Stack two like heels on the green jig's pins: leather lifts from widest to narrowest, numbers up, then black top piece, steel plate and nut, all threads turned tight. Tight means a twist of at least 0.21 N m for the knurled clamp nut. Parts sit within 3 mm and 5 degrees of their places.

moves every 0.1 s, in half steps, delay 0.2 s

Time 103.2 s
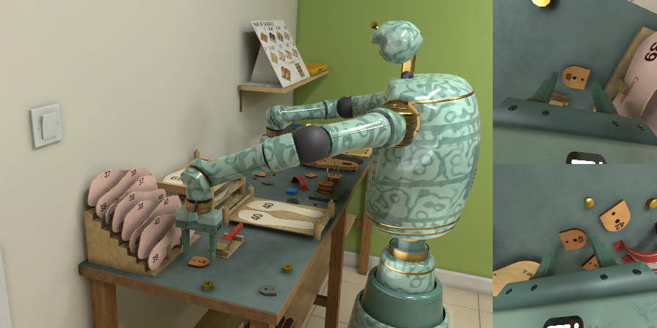C517 R527655744487598512434500424057e606593748 L477657540500600500405500530062e543574526

R500514500500500500460 L502514499500500500460
R500508500500500500460 L502508499500500500460
R501504502500502500460 L500502500501500502460
R501504502499502498490 L500500500500502500490
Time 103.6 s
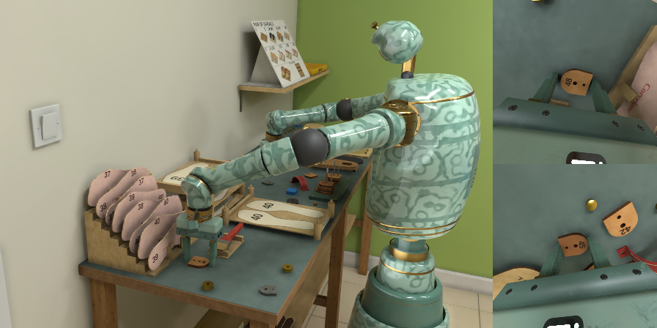C517 R527659744487598512434500424046e605595747 L477661540500600500405500530060e542576528

R501502502500500500490 L500500500500500500490
R501498502500500500490 L500496500500500500490
R503488500 L501486502
R503468497 L500466500
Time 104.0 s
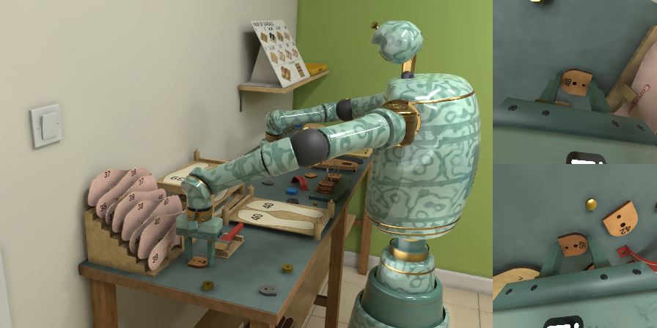C517 R527659744487598512434500425046e605595747 L477661540500600500405500531049e542576528

R506446495 L503450500
R516434491499510498500 L509436508500506500500
R530436486499522498500 L518432521500514500500
R550450476496544498500 L535438544500530500500e522468476
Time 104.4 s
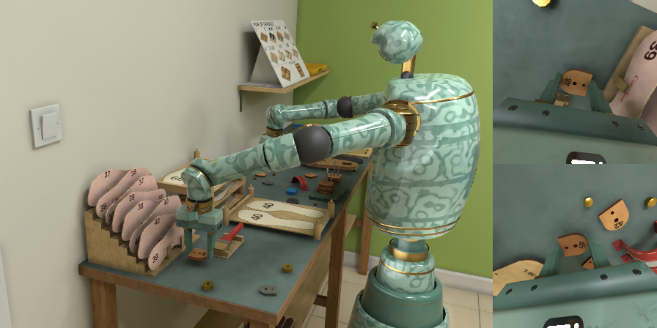C517 R528652744487598512433500425046e606593748 L477654540500600500405500531049e543574526

R573468465495566497500 L552452568500546500500
R592484457496584495500 L569468591499560498500
R603496452499592496500 L578480602499566498500
R605502451500596494500e532468523 L580484608500572497500
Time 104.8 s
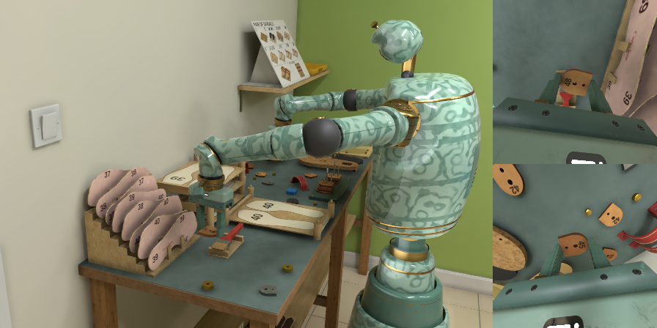C517 R539643738492599513411499454046e611586753 L485642551499600500416499554049e547568521

R602504453502592496500 L581484609502572499500
R584502460505578496500 L583484611502572499500
R565502469503560497500 L584484609500572497500e475482529
R537500482502534499500 L584484609500574497500e467478541
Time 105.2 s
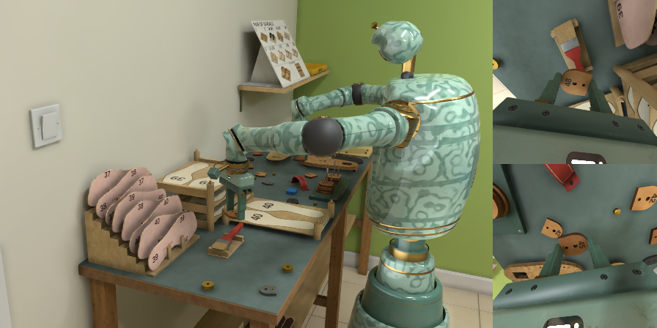C517 R557643730501599515400499510046e619581758 L499639570499600500447500585049e548567520

R513500494500514497500 L583484611500574500500
R503500500 L584486612500572500500
R500500500500500500500 L583486611500572497500
L584484609500572497500
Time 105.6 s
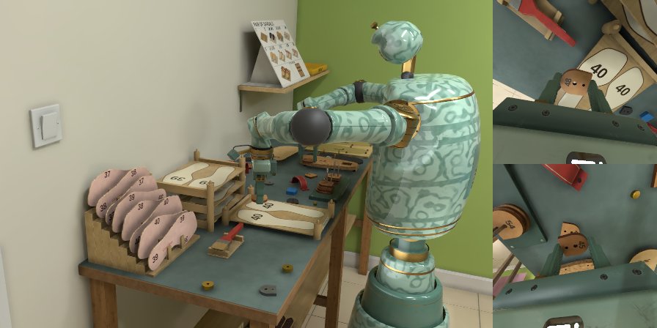C517 R566643725507598516407500537046e620578759 L518635596498600500502500600049e542564528

L584484609500574497500
L586484611502574499500
L586484611502572499500
L586486611502572499500
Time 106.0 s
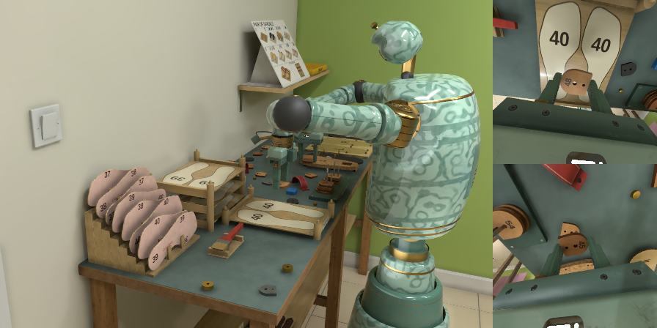C517 R566643725507599516407500537046e620578759 L534632618499600499551501586049e533560545

L584486612499572498500
L584488612499574498500
L584492612502572499500
L586496611502572499500
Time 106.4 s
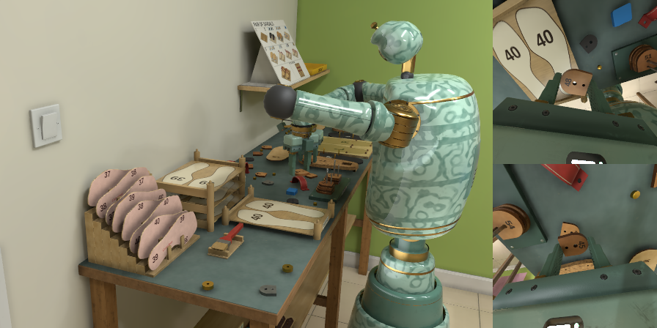C517 R566643725507598516407500537046e620578759 L551629641499600499587501550049e527557571

L584498609502572499500
L583500608502572499500
L579502603502568499500e544536612
L568500587502556499500
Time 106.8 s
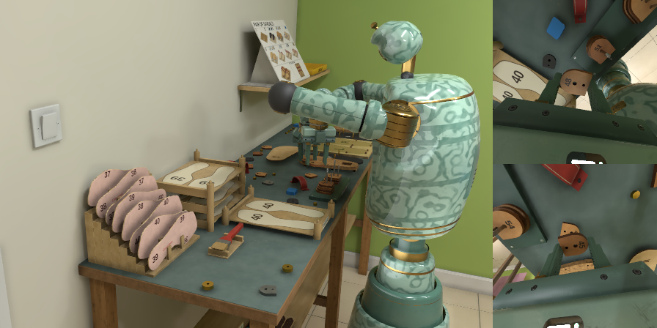C517 R566643725507599516407500537046e620578759 L567628663499600499600501500049e531559599

L554500567502544499500
L532500538502526499500
hold
hold
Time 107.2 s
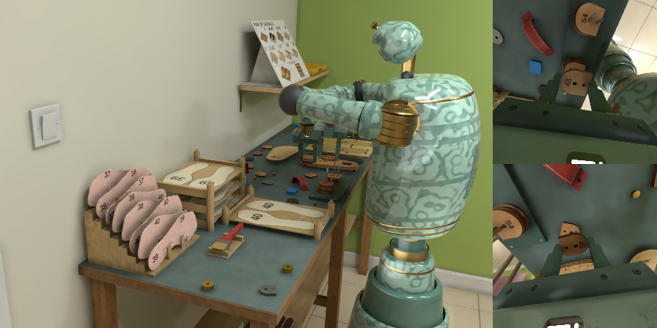C517 R566644726506599516407500537046e620578759 L580628679499600499593501464049e540564618

hold
L499504493503500500500
L497508487
L493512480506500500500
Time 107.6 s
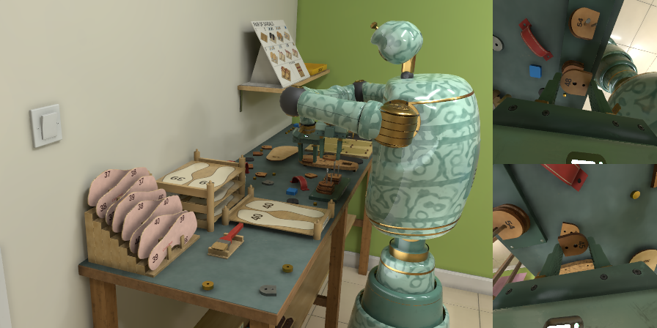C517 R566644725506599516407500537046e620578759 L580628680499600500593501462049e541565620

L492514475507500502500
L492516475507498502500
L495518481504498502500
L498516488
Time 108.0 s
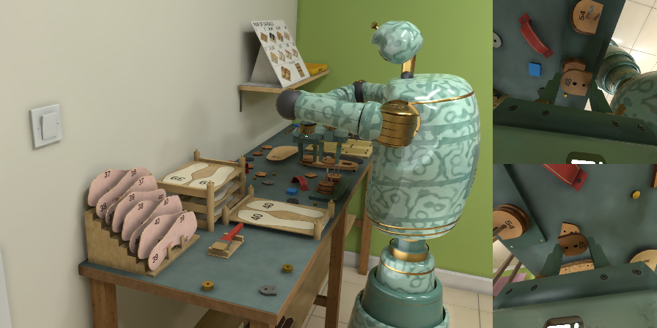C517 R566644725506599516407500537046e620578759 L579631676498600505593503462049e538567616

L500514497501500502500
L500514500
L500514500
L502514499
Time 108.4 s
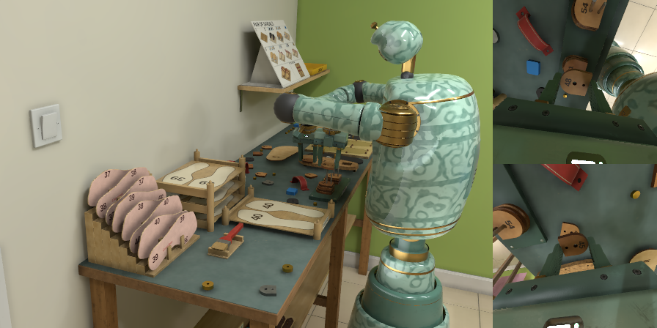C517 R566644726506599516407500537046e620578759 L578634674498600506593504463049e536569613

L502514499
hold
hold
L502500499
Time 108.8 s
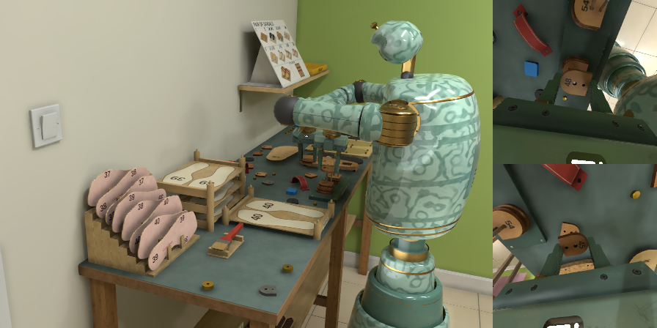C517 R566644725506599516407500537046e620578759 L578637674497600506593505463049e536571613

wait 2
L502502496
L502508496
L502520496496502498500
L502530496495502497500
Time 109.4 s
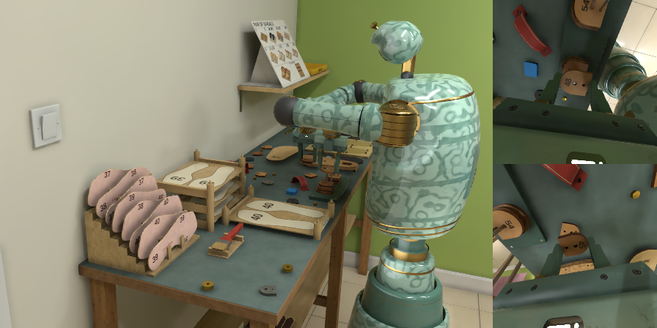C517 R566644726506599516407500537046e620578759 L578638674497600507593505463049e536571613

L502540499492500496500e506536508
L500546500489500496500
L500538500492500496500
L500526500496500498513
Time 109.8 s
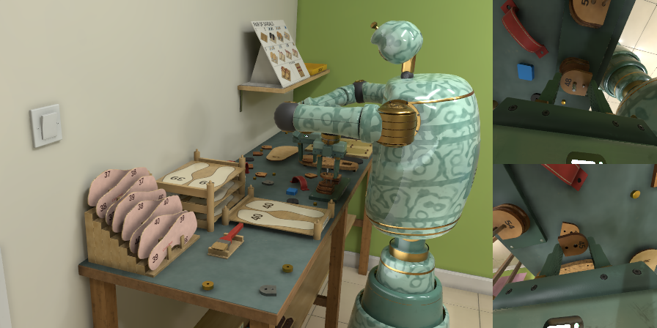C517 R566644726506599516407500537046e620578759 L578643674499600503593502463049e537576614

L500512500
hold
hold
hold
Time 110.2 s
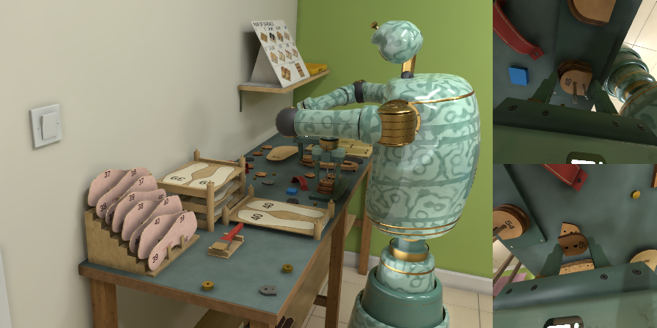C517 R566644725506599516407500537046e620578759 L578649674501600499593499462062e538580615

L502496499
L502490499
L500474500
R500498497 L499454498
R503494485 L498434494
R507486468 L494422487
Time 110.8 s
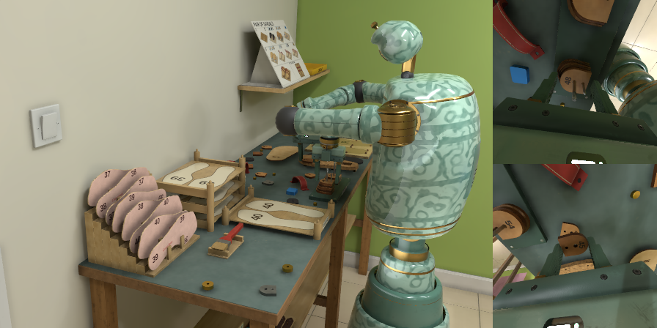C517 R566644725506599516407500537046e620578759 L578647674501600499593499463062e538579615

R511476438 L480430467
R516466413 L465446446
R518460394 L445470419500500500500e461484410
R519456382 L432486400e457500384
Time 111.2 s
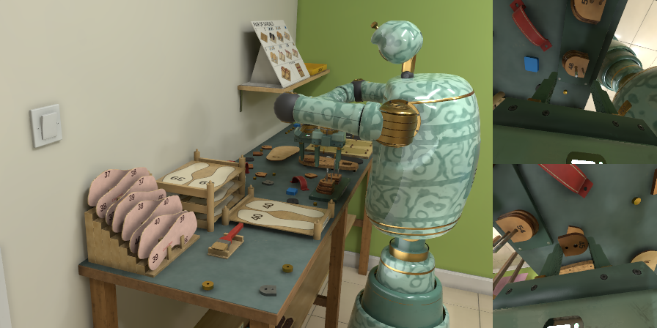C517 R567641719506599516407500537046e617577758 L576633671500600499593499463062e536568612

R519454377 L424498388e464508371
R522456377 L423500387e475508362
R523466379 L424502388
R520476384 L430502395498500501500
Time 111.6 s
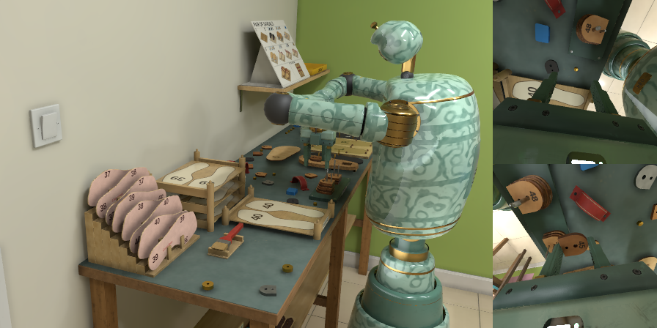C517 R571632696506598516407499537046e603568749 L563628652500600500593500463062e528566589

R516486401499500498500 L441502411
R514494423 L455500431
R508498457 L475500461
R503498485
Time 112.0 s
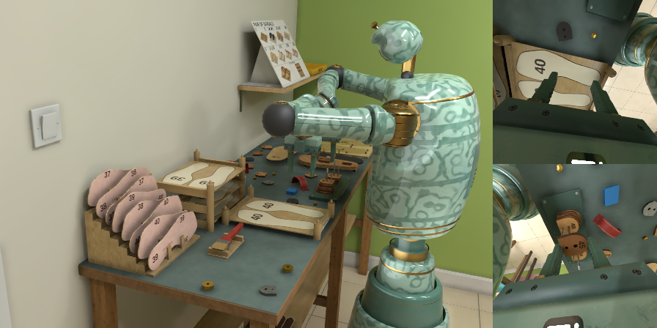C517 R575627673506598517407500537046e588561733 L549628631500600500593500462062e527568562

R502498499
hold
hold
hold
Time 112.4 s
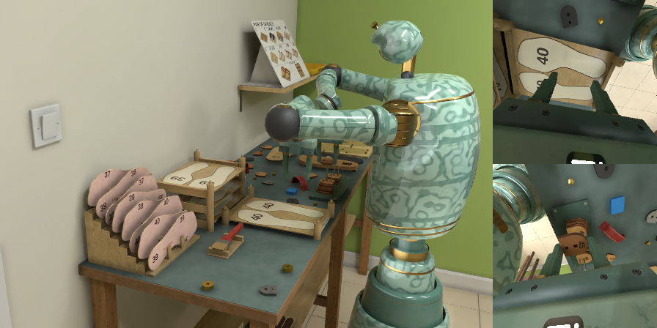C517 R576627667507598516407500537046e585560728 L546628626500600500593500462062e528568556

R504504507500500503500
R506508516498500504500
R509512526498500507500
R512514529498500507500
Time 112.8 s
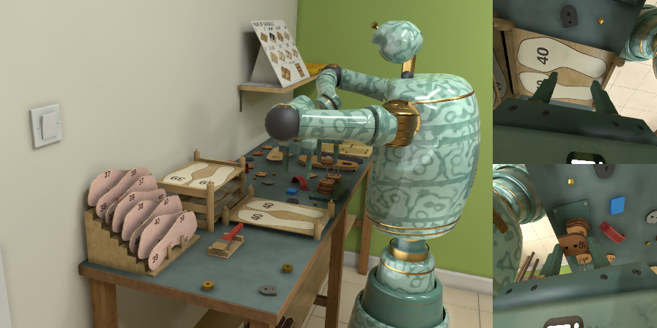C517 R576627668506599516407500537046e585560729 L546628626500600500593500463062e528568556

R509516526498500507500e520524530
R507516520500500506500
R505516512
R503514503
